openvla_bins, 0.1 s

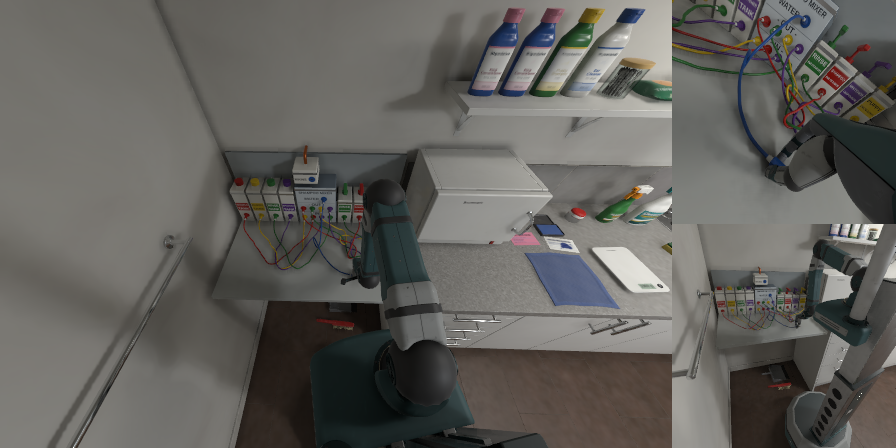R 84 230 1023, -11 62 78, 3 -78 63, 3, tips 20 33 125, 16 58 125, 7 44 64. Base. Head -10 49. Camera 1790, 0 -65 -76

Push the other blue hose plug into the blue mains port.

128 127 130 129 126 115 0 128 128 128 128 128 128 128 128 128 128 128 128 128 128
